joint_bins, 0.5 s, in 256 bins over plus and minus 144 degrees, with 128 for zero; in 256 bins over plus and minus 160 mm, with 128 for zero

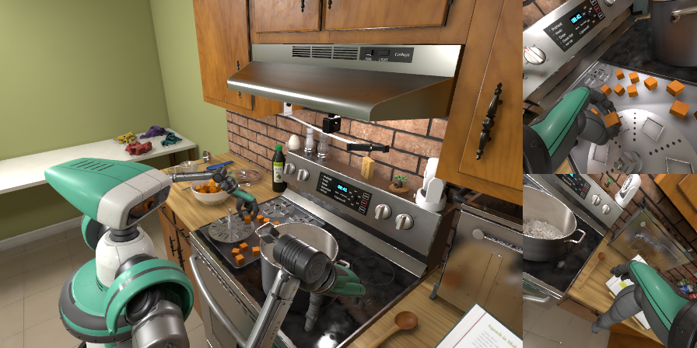R joints -50 80 110 105 95 -105 6, 330 -497 284, 0 0 -100, 100 0 0, 96, tips 15 -12 123, 21 106 124, 4 106 125, -13 107 122, -28 104 102. L joints 97 61 -84 102 93 -57 16, 546 170 67, -10 -19 -98, -87 49 0, 21, tips 15 -28 124, 24 -64 125, 6 -65 125, -11 -43 56, -22 -42 51. Torso joints 231. Base. Camera -17 -777 784, 51 75 -42, 82 -57 -3

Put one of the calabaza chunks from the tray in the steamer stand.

128 128 128 128 128 128 128 255 128 128 128 128 128 128 128 128 128 128 128 128 128 128 128 127 128 128 129 127 130 129 17 128 127 128 128 129 128 128 129 128 128 128 128 128 128 128 128 128 128 128
